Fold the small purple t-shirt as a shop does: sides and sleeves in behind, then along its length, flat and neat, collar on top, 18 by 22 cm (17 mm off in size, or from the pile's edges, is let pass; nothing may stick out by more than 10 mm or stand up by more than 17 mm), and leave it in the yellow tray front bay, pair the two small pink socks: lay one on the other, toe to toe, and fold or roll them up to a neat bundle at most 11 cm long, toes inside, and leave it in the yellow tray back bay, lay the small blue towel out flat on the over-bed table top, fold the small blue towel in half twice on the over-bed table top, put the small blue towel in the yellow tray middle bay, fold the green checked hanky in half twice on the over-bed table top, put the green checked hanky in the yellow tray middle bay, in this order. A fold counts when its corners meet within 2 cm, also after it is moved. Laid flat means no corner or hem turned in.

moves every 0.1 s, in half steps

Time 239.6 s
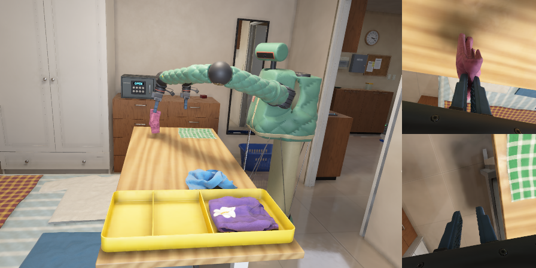C516 R472605784500600500515500401024e524543899 L428594681480598494513497401007e525519593

L485470431504496501500
L486478433
L487484443502498500500
L490488455e503508494
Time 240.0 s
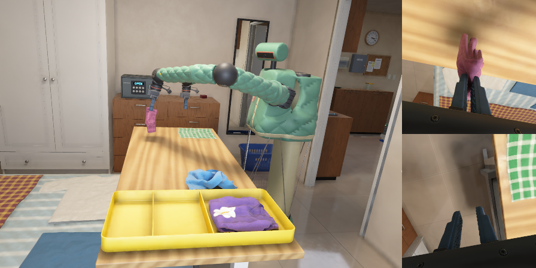C516 R472605784500600500515500401024e524543899 L424589668480598496515499401007e531521587

L494494468e498506500
L498494482e496506502
L501496492
L501496496
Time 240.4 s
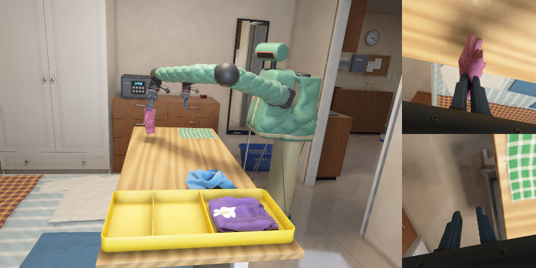C516 R472605784500600499515499401024e525543899 L423588663480598496516500401007e532520585

hold
hold
hold
hold
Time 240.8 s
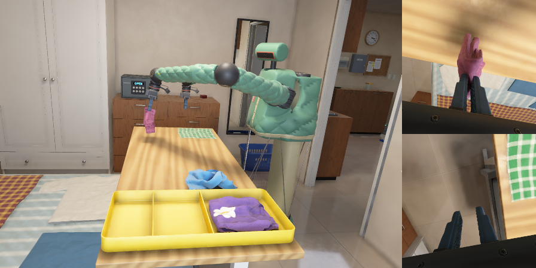C516 R472605784500600500515500401024e524543899 L423588663480598496516499401007e532520585

L504498498
hold
L503498496
hold
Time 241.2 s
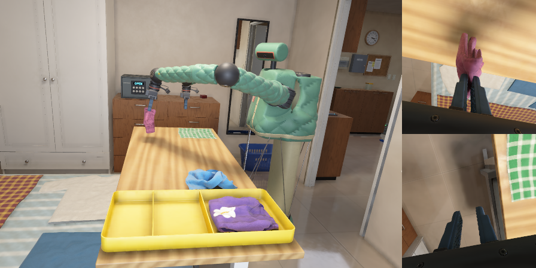C516 R472605784500600500515500401024e524543899 L423588663480598496516499401007e532520585

hold
hold
hold
hold
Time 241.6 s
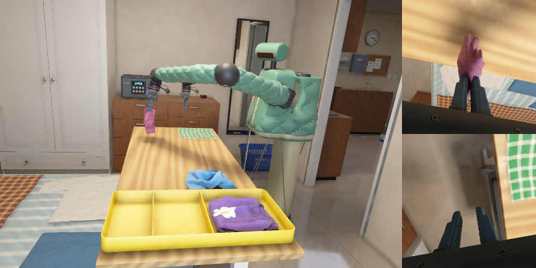C516 R472605784500600500515500401024e524543899 L423588663480598496516499401007e532520585

hold
hold
hold
hold
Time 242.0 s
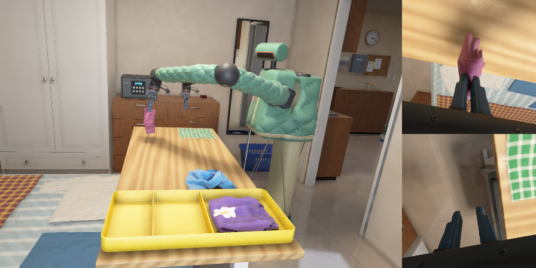C516 R472605784500600500515500401024e524543899 L423588663480598496516499401007e532520585

hold
hold
hold
hold
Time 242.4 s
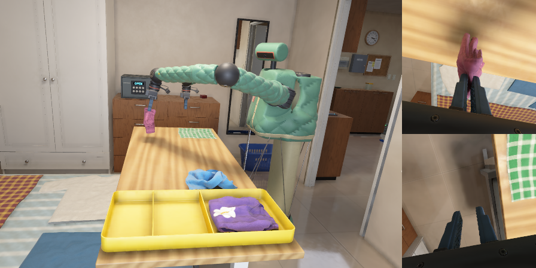C516 R472605784500600500515500401024e524543899 L423588663480598496516499401007e532520585

B500502500
B500507500
B500513500
B500519500
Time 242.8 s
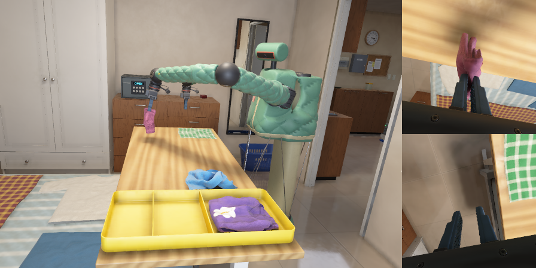C516 R472605782500600499515499401024e525543896 L423588660480598496516499401007e533520582

B500525500
B500531500
B500536500
B500541500
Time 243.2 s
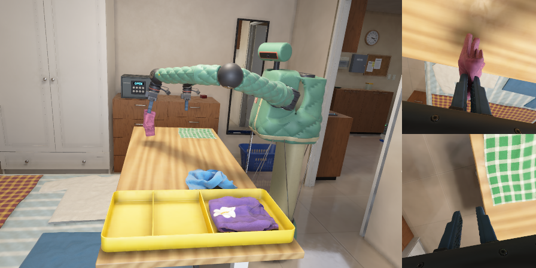C516 R475604768500600500515500401024e527543883 L426588647480598496516500401007e535520569

L502496502 B500547500
B500550500
B500554501
B500558501
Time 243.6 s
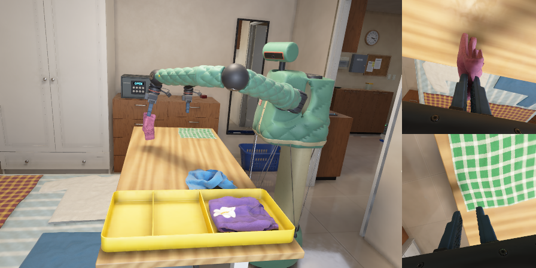C516 R478605747500600500515500401024e530543862 L429588626480598496516499401007e539520548

B500562500
B500566500
B500568501
B500568501
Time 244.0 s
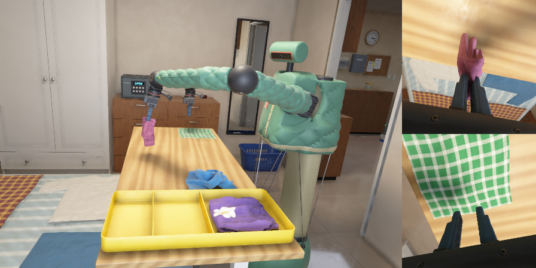C516 R482604719500600500515500401024e534543835 L434588598480598496516500401007e543520520

B500571500
B500572500
B500570500
B500569501
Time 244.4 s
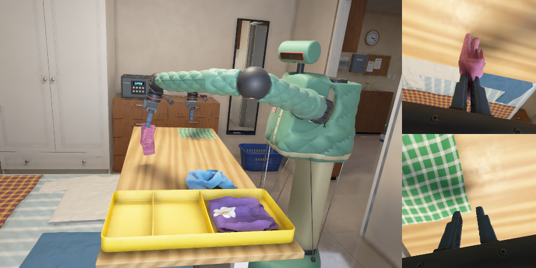C516 R487604689500600500515500401024e540543804 L439588567480598496516500401007e548520490

B499569501
B499569500
B500567500
B500564501
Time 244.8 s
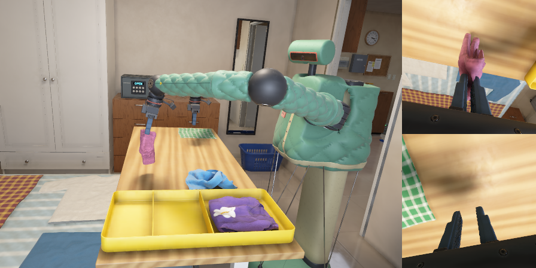C516 R493604659500600500515500401024e545543774 L444588538480598496516499401007e553520460

B500560501
B500557500
B500554500
B500551500
